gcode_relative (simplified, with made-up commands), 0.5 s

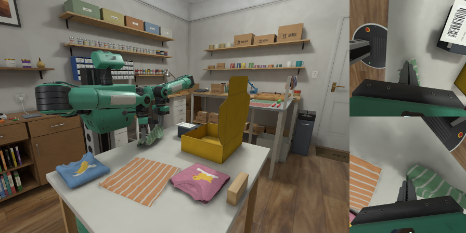R 444 -40 69, 1 0 -100, -78 62 -1, 2. L 383 162 88, 0 0 -100, 100 0 0, 2. Base. Camera 1094 -590 401, -60 76 -25, 78 62 0

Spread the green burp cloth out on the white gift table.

T1 G91 G1 X-35.0 Y0.8 Z41.9 A-0.1 B-0.1 C8.6 S5.4
T2 G91 G1 X-7.9 Y0.4 Z74.9 A0.0 B0.0 C0.0 S0.5
